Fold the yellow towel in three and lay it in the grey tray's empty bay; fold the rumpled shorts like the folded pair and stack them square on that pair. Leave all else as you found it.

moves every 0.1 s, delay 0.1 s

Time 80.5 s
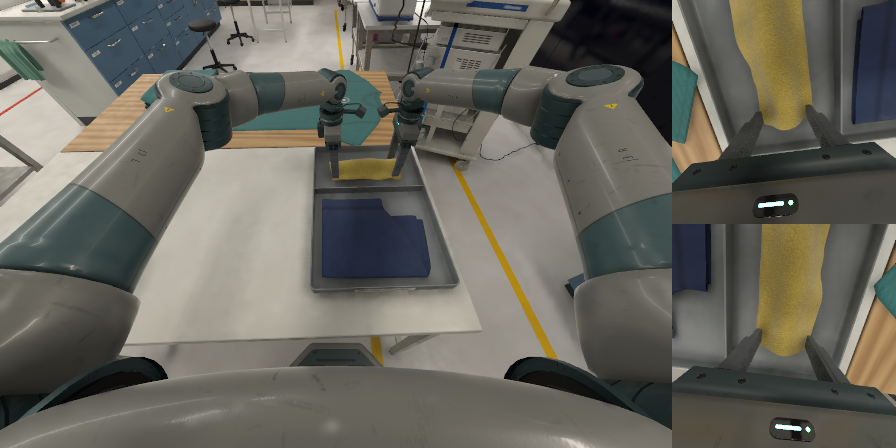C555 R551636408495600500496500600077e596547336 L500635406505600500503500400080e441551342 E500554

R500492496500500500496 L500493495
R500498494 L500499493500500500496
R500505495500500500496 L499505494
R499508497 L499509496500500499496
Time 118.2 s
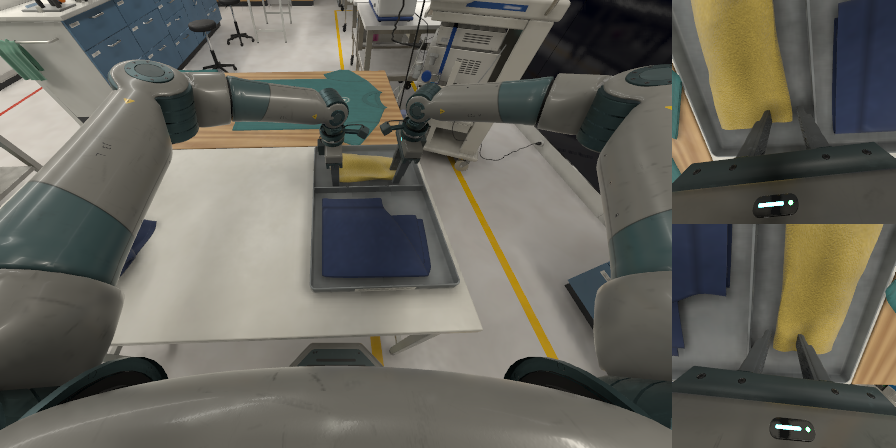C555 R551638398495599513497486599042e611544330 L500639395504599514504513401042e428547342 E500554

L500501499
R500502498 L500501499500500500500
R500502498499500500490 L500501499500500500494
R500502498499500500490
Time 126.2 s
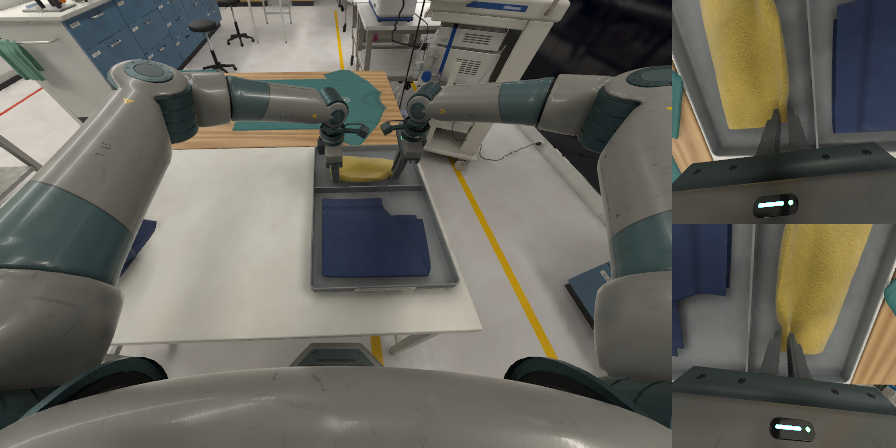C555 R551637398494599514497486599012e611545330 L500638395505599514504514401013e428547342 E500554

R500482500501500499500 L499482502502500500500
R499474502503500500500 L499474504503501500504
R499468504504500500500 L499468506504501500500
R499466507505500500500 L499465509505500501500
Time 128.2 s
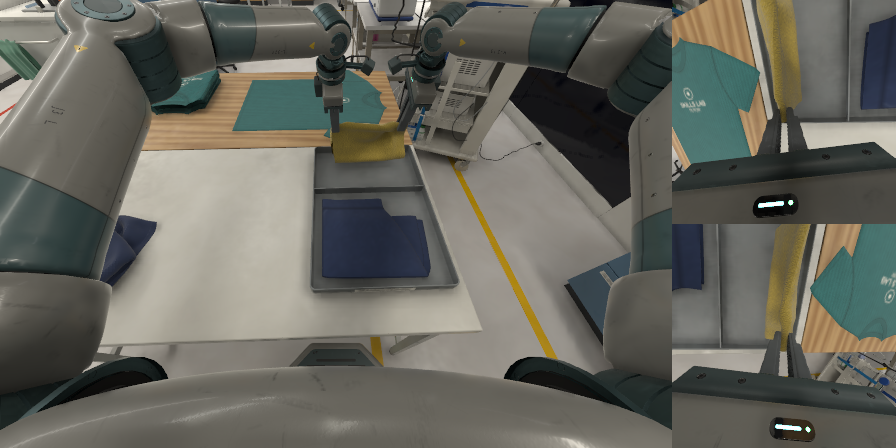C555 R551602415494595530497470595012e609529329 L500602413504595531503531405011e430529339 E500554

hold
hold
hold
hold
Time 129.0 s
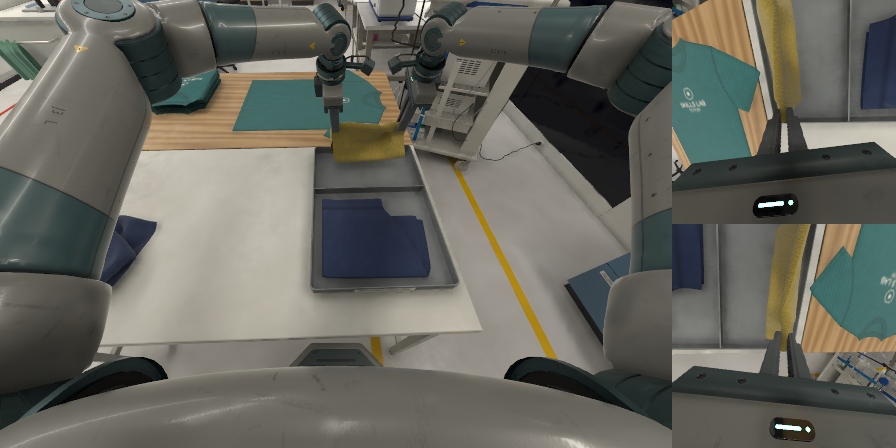C555 R551602415494595530497470595012e609529329 L500602413504595531503531405011e430529339 E500554

hold
hold
hold
hold
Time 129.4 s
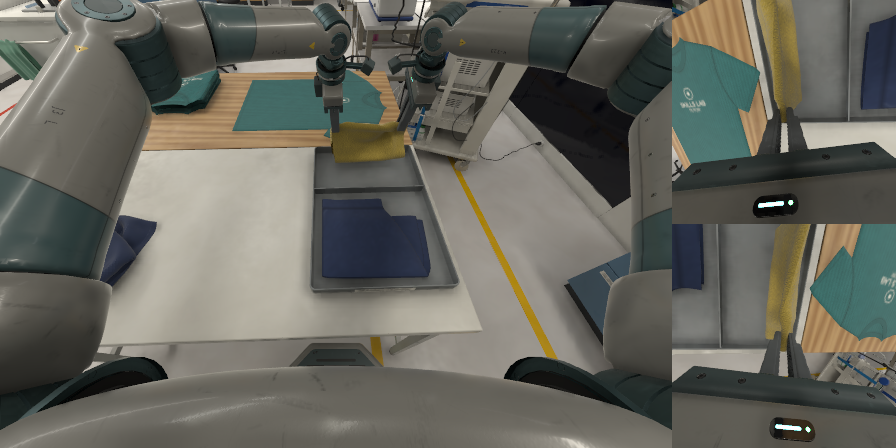C555 R551602415494595530497470595012e609529329 L500602413504595531503531405011e430529339 E500554

hold
hold
hold
R499499501502500500500 L499499501501500500500
R499500504503500500500 L500499504502500500500
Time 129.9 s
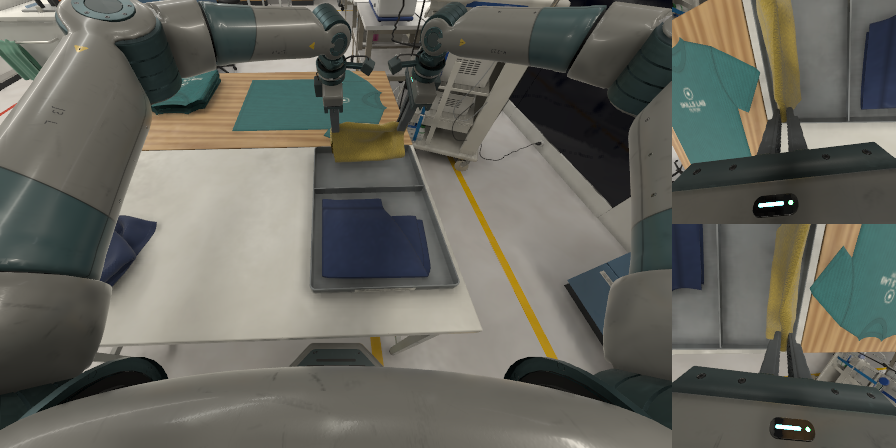C555 R551602415494595530497470595012e609529329 L500602413504595531503531405011e430529339 E500554

R500501509505500500500 L500499509505500500500
R500502513507500500500 L500500513507500500500
R499504516510500500500 L499502515510500500504
R499506517513500501500 L499505516512500501500
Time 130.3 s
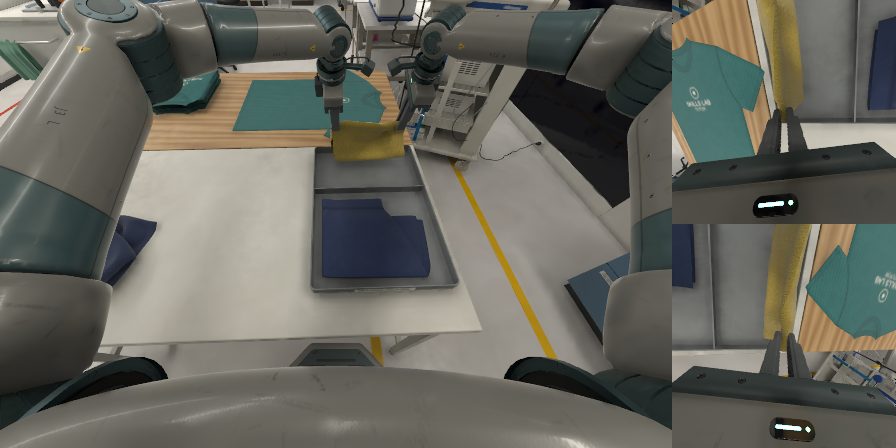C555 R551603418494594534496466594012e609530329 L500602416504594535503535406010e431529339 E500554

R499508516514500501500 L499507515513500501500
R500510514515500501500 L499508513514500500504e499503501
R500511510514500500500 L500510509514500500500
R499513506513500500500 L499511505513500500500
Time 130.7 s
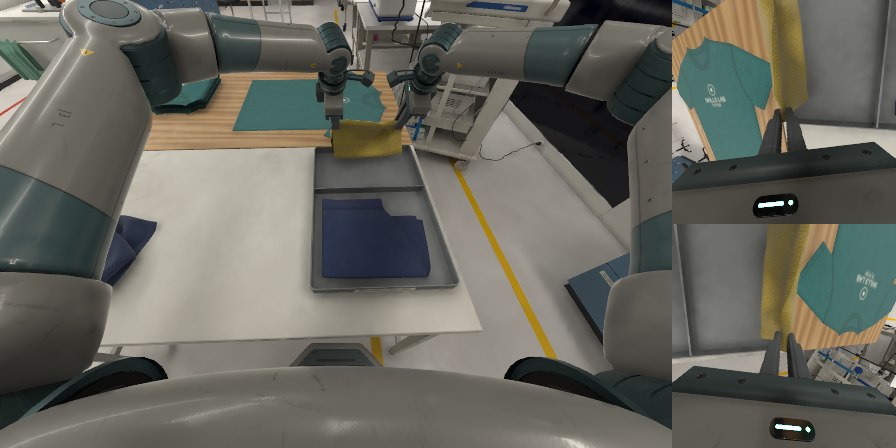C555 R551606424493587550497450587012e612533328 L500605422503587550503550413009e429530339 E500554

R499516500512500500500e508510497 L499515499511500500500
R499519495510500501500e509513497 L499519495509500500500
R498520490508500501500 L499522490508500500500
R499519486507500501500 L500521487507500500500
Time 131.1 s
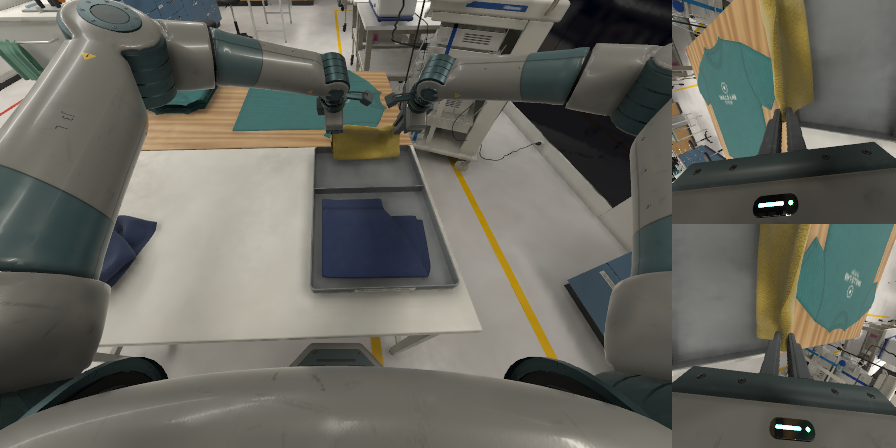C555 R551612425493579561497439579012e616537326 L500611423503580561503560420009e428532340 E500554

R499517482505500500500 L500518482505500500500
R499513479504499500500 L499515479504500500500
R499511476503500500500 L499512476
R499511475502500500500 L498512474502500500500
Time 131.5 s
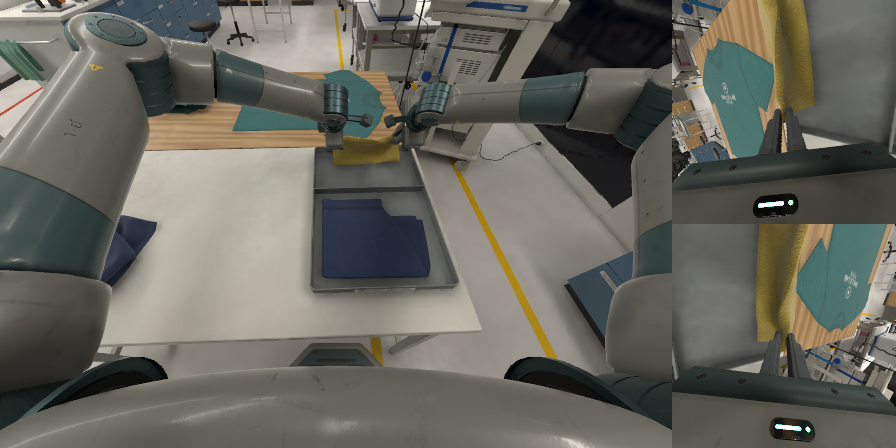C555 R551618419492575565497434575012e620541324 L500617417503576565503565424009e426535340 E500554

R499512474499500500500 L499513474499500500500
R499515474496500500500 L498516474496500500500
R499517475493500499500e500501500 L499518475493500500500e501505501
R499519476491500499500e497499502 L499519476491500500500
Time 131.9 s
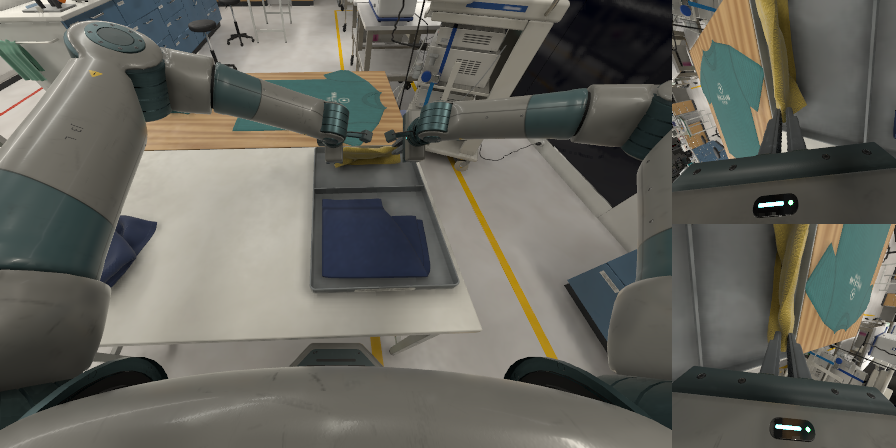C555 R551622412492576565498435576012e623544322 L500622410503576565502565424009e424537340 E500554

R499517480489500499500 L499518480489500500500
R499516483488500500500 L500517483488500499500
R499514486487500500500 L500515486487500499500
R499513488486500500500 L499514488486500499500
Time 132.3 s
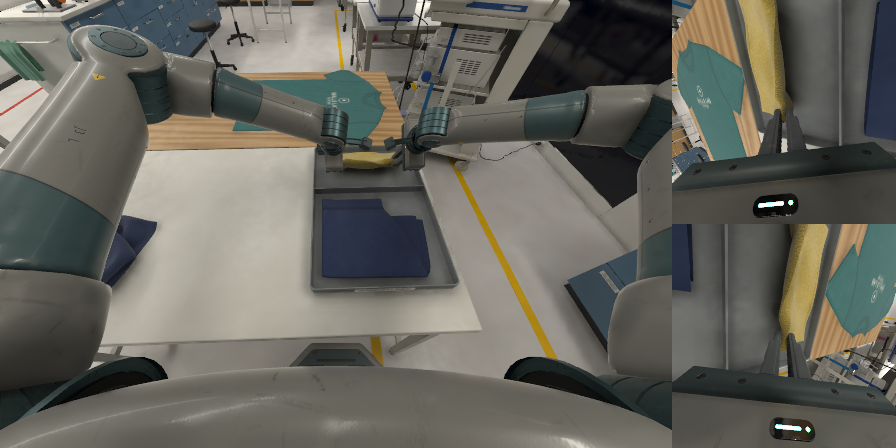C555 R551629404493584554497445584012e622543323 L500629402503584554503554416009e424538340 E500554

R499512489486500499500 L499513489486500499500
R499511491486500499500 L499512491486500499500
R499509492487500499500 L499510492488500500500
R499507494489500500500 L499507494489500500500
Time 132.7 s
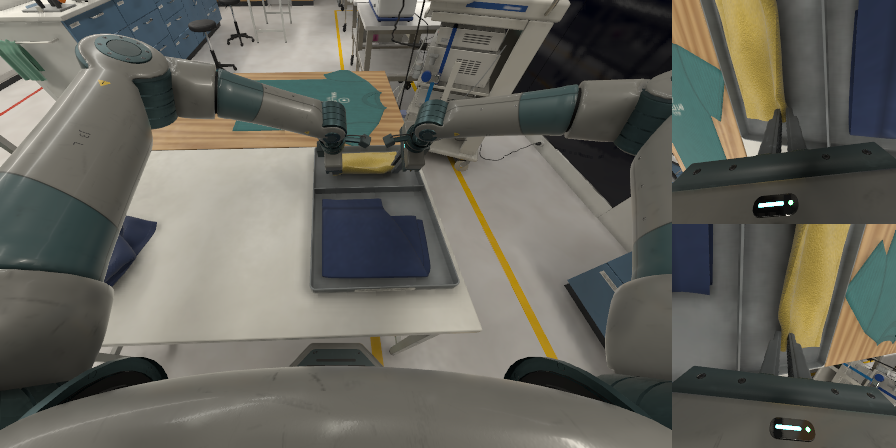C555 R551634401493591540497460591012e618542325 L500634399504592540503540408009e425541341 E500554

R500504495492500500500 L499505495492500500500
R499502497495500500500 L499502497495500500500
hold
R499499498 L499499498499500500500
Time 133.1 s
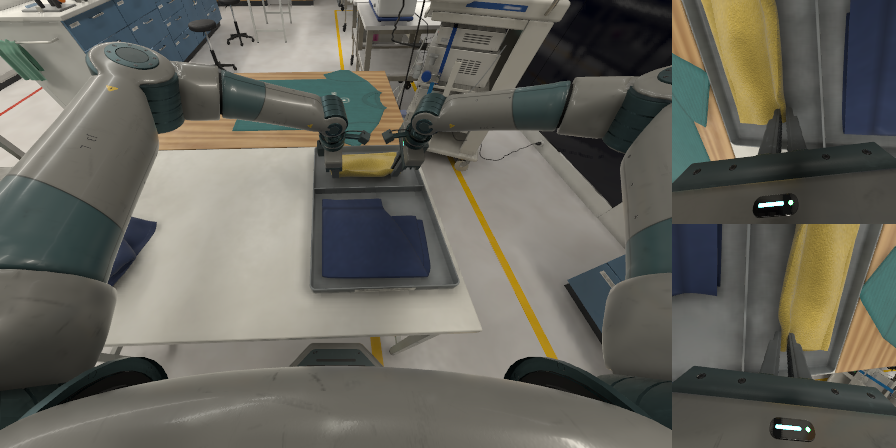C555 R551636400493595532497468595012e617542326 L500636398504595532503532405009e425542341 E500554

hold
hold
hold
R499500497500500500510 L499500497500500500510
R499500494500500500518 L499500494500500500521
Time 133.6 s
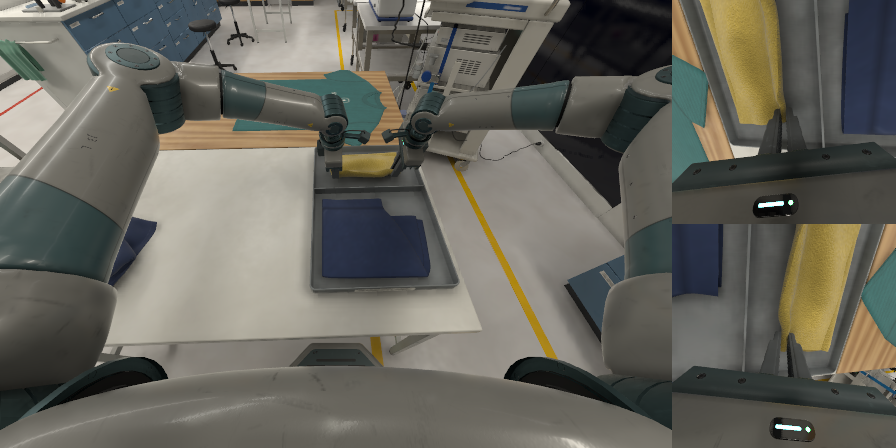C555 R551636400493595531497468595012e617542326 L500636398504595531503531405009e426542341 E500554

R499501492 L499500492
R500500491500500500512 L499500491500500500512
R500500490 L500500490
R499499490 L500500490
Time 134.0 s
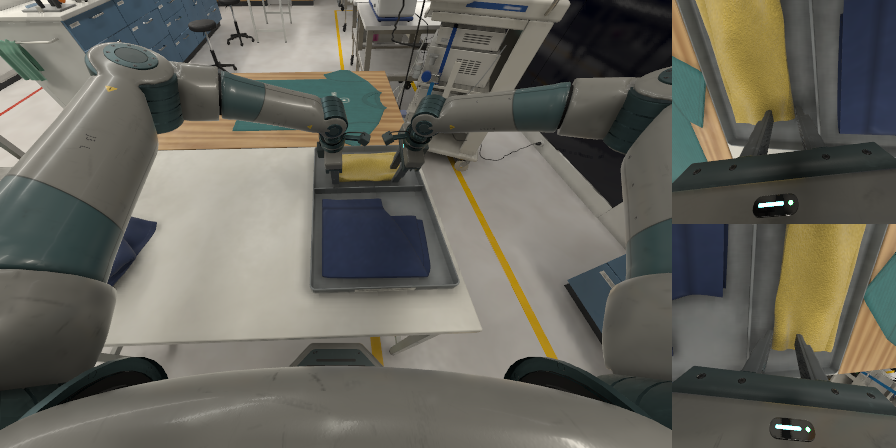C555 R551636397493595531497469595042e618543326 L500636395504595531503531405042e425542341 E500554

hold
hold
hold
hold
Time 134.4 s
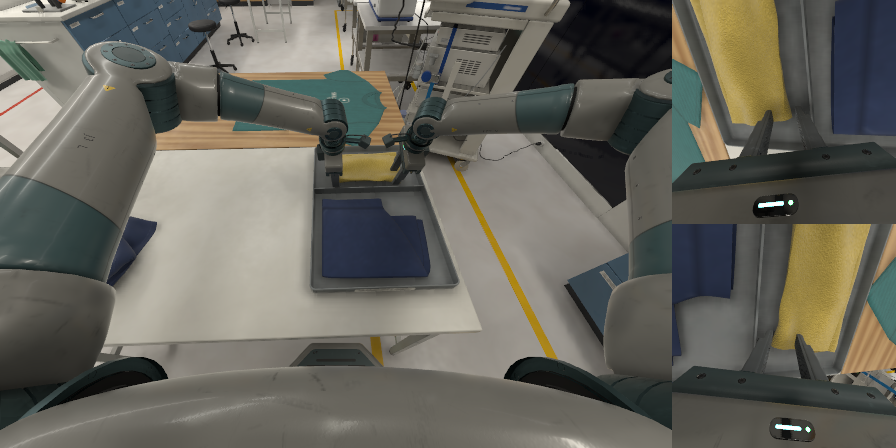C555 R551636395493595531497469595042e619542325 L500636393504595531503531405042e425542341 E500554

R500494498499500499500 L499494498499500499500
R500487498498500499500e495490502 L499487498498500499500
R499477497496500500500 L498477497497500499500
R499469496495500500500 L496469496495500500500
R500462494493500500500 L492462494494500500500e493480496
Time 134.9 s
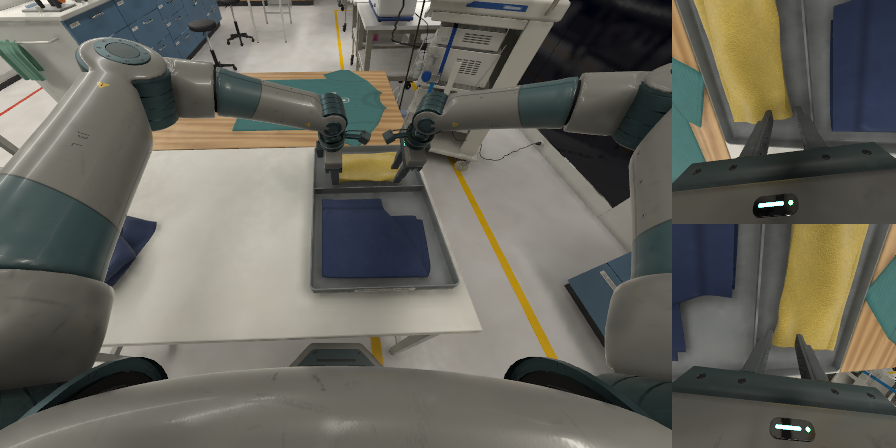C555 R551633395494595529497471596042e618539325 L500633393504596529503529404042e424540340 E500554

R500457492492500499504 L487457491493500500504e490477495
R501455486492500499500 L479455486492500499500e480476492
R502456481492500499506 L471456480492500499500
R504458476493500499500 L463459475492500499500
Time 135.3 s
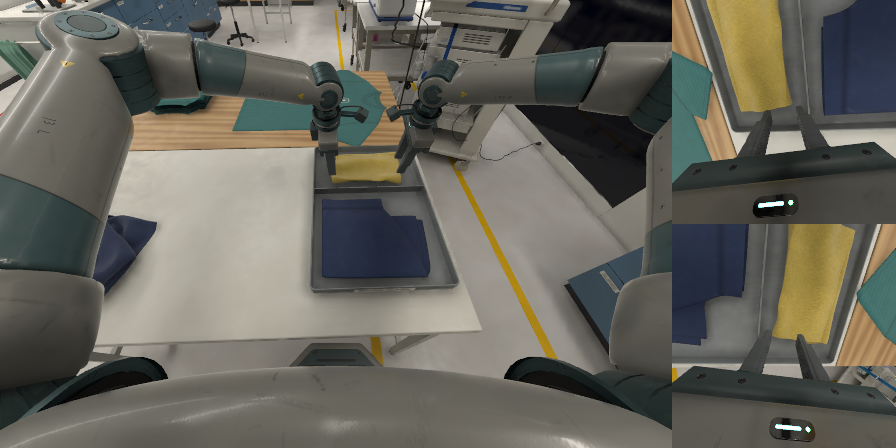C555 R551618392494598520497480598048e618530323 L495618390505598520503520402046e416530337 E500554

R505461472492500500500 L458462471493500500504
R505466470492500500500 L455466470493500500500
R505470470493500500500 L455471470493500501500
R506475470494500499500 L455474471493500501500
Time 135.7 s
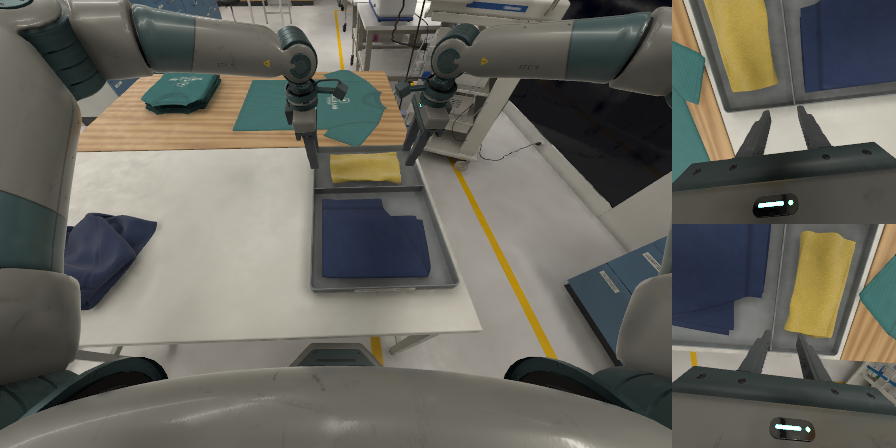C555 R553605383494599511497488599048e621525320 L481605381506599513504513401050e402524331 E500554

R508477470495501498503 L455478471494501502500
R509479469495502497500 L454479471495501502500e465489479
R509480468496502497500 L454481470496501503500
R510483466496502497500e509488488 L452483470496501503500
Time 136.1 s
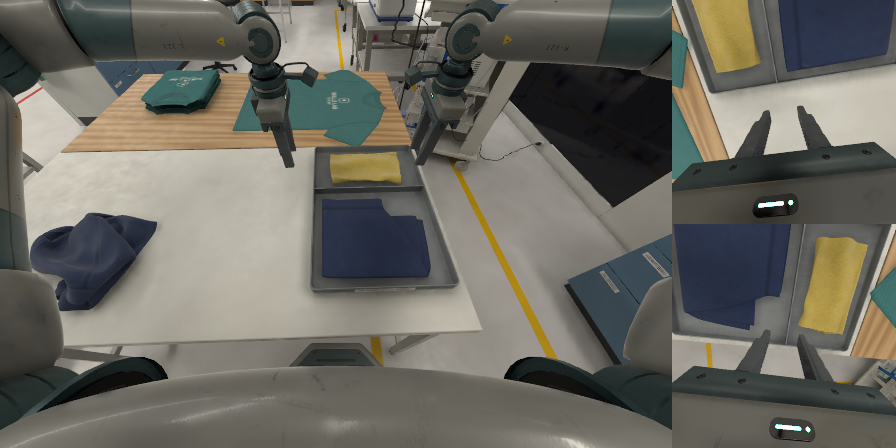C555 R556598373497600506498494600051e625520316 L466598371504600506502506400050e389520323 E500554

R511485466496501498500e511490486 L452486470496501503500
R511489468496501498500e510493488 L456489472496501502500
R510492473497501498500e509495490 L462492476496501502500
R507495479 L472495482
